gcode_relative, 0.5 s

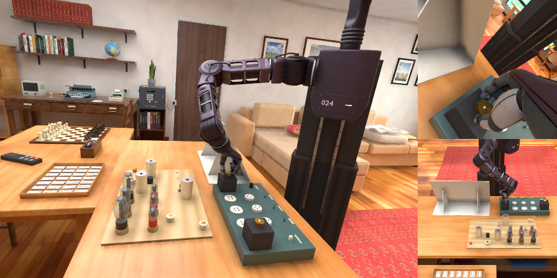R 278 -314 909, 1 0 -100, -85 53 -1, 23, tips 12 21 105, 20 58 106, 5 56 105, -8 34 55, -18 33 50. Base. Camera 1006 -31 1259, -85 -44 -28, -48 87 8

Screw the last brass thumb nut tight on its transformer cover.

G91 G1 X-0.1 Y-0.8 Z0.3 A0.3 B-0.2 C6.4 S2.7
M100 (thumb) 1.8 18.2 -7.0
M100 (index) -1.2 -10.5 -2.7
M100 (middle) 0.1 -9.7 -3.5
M100 (ring) 0.0 0.0 -2.1
M100 (little) 0.8 0.0 -1.6
